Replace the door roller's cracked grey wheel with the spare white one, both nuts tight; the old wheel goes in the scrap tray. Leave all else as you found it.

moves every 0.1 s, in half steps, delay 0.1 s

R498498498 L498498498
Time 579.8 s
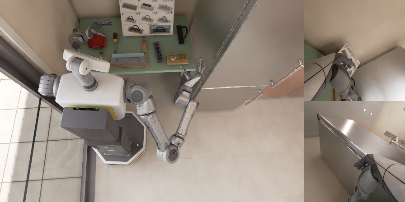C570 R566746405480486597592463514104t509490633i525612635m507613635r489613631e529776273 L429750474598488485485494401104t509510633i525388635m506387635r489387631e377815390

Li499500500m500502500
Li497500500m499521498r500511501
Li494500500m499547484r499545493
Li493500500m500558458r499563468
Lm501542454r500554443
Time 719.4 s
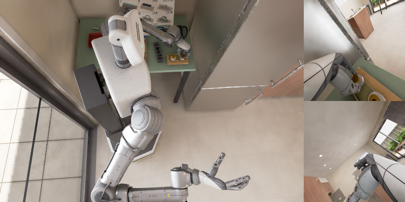C570 R588700253579487560552463423104t509490633i525612635m507613635r489613631e453730229 L567803458500600500404500530016t515472635i517426636m506453580r489456571e459735486

Lt501494500i500507500
Lt501495500i500507500
L498498500500502500500t500499499i500504499
Lt502482494i503519493m500500499r500500498
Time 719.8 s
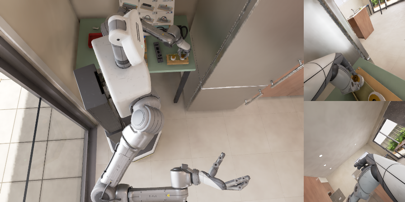C570 R588700253579487560552463423104t509490633i525612635m507613635r489613631e453730229 L567803458500600500405500530009t515468635i516432637m506453580r489456572e459735486

Lt504462483i507537481m500500497r500500497
Lt508448469i512550466r500500497
Lt508448469m500500496r500500497
Lt508448468i512551465m500500497r500500497
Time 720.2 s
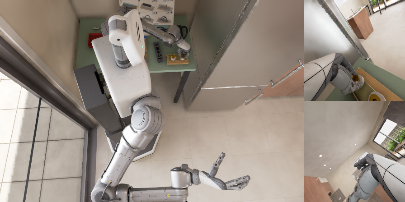C570 R588700253579487560552463423104t509490633i525612635m507613635r489613631e453730229 L567803459500600500405500530007t516466634i517433636m506453578r489456569e459735486

Lt508449469m500500497r500500497
L503496496500502500500t507451470m500500497r500499497
L503496496t507452471m500500497r500499497
Lt507452471m500500497r500499497
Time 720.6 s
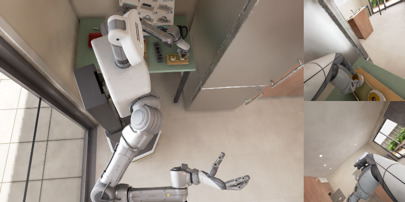C570 R588699253579486560552463423104t509490633i525612635m507613635r489613631e453730229 L566803459501600500405501531005t516463633i516430636m507453574r489456565e459734486

L503496496502516502500t507452471m500500497r500499497
L503498494502552502500t507452471m500500497
L503498496502582502500t507453471i513555464m500500497r500499498e577410546
L504498499500592502500t507453471m500499498
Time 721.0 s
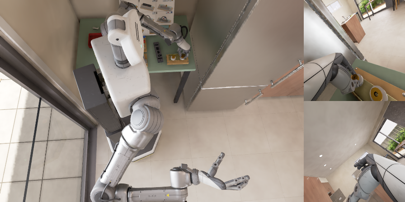C570 R587699253579486560552463423104t509490633i525612635m507613635r489613631e453730229 L566803459501600501415500553005t517462633i516429636m507453570r489454561e463728490

L506498499500592502500t507454472m500499498r500499499
L507496495500564502500t506455472
Lt507454471i513556465
L513496498500508502500t507454471
